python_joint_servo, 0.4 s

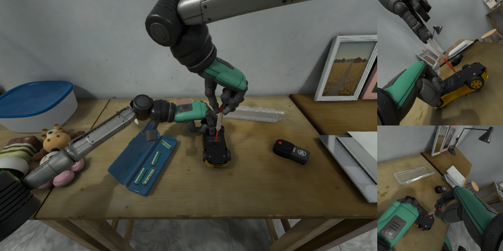R joints 142 5 -116 82 103 -104 138, 551 -39 179, 1 0 -100, 28 -96 0, 3, tips 15 38 124, 24 55 126, 7 56 124, -10 43 56, -22 42 51. L joints 69 31 -55 81 118 -48 -66, 604 -29 53, 11 -58 -81, -12 80 -59, 0, tips 21 -44 80, 18 -42 122, 6 -44 75, -10 -40 66, -22 -38 60. Torso joints 120. Base. Head 5 25. Camera 222 8 416, 74 7 -67, 8 -100 -2
right.servo_j([2.473, 0.095, -2.032, 1.440, 1.799, -1.809, 2.414])
right.gripper.move(0.003)
right.move_thumb(0.015, 0.038, 0.124)
right.move_index(0.024, 0.055, 0.126)
right.move_middle(0.007, 0.056, 0.124)
right.move_ring(-0.010, 0.043, 0.056)
right.move_little(-0.022, 0.042, 0.051)
left.servo_j([1.211, 0.544, -0.966, 1.409, 2.053, -0.832, -1.160])
left.gripper.move(0.000)
left.move_thumb(0.021, -0.044, 0.080)
left.move_index(0.018, -0.042, 0.122)
left.move_middle(0.006, -0.044, 0.075)
left.move_ring(-0.010, -0.040, 0.066)
left.move_little(-0.022, -0.038, 0.060)
torso.move(0.120)
base.move(0.000, 0.000, 0.000)
head.move(0.081, 0.429)

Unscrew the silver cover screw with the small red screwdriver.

right.servo_j([2.485, 0.069, -2.037, 1.475, 1.765, -1.808, 2.428])
right.gripper.move(0.000)
right.move_thumb(0.017, 0.048, 0.121)
right.move_index(0.022, 0.048, 0.124)
right.move_middle(0.006, 0.052, 0.123)
right.move_little(-0.021, 0.042, 0.051)
left.servo_j([1.209, 0.536, -0.969, 1.397, 2.051, -0.833, -1.168])
left.move_thumb(0.022, -0.044, 0.081)
left.move_index(0.016, -0.042, 0.122)
left.move_ring(-0.010, -0.040, 0.067)
head.move(0.078, 0.429)
